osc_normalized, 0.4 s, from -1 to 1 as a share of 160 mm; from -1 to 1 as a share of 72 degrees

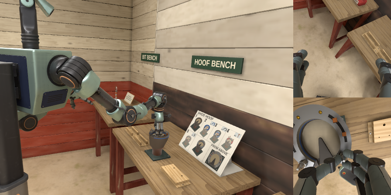R 611 -354 176, 0 0 -100, -71 -70 0, 0, tips 0 -9 145, 12 10 146, -12 7 146. L 545 235 279, 67 -1 -75, 27 -93 25, 126, tips 0 75 145, 12 -74 147, -12 -74 147. Base. Camera -456 -837 675, 86 46 -22, 48 -87 4

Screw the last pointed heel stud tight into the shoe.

[0.008, -0.005, 0.000, 0.002, 0.000, -0.341, 1.00, 0.000, 0.020, -0.014, 0.000, -0.011, -0.003, 0.000, -0.020, -0.011, 0.000, 0.000, 0.000, 0.000, 0.000, 0.000, -1.00, 0.000, 0.000, 0.000, 0.000, 0.000, 0.000, 0.000, 0.000, 0.000, 0.000, 0.000, 0.000]
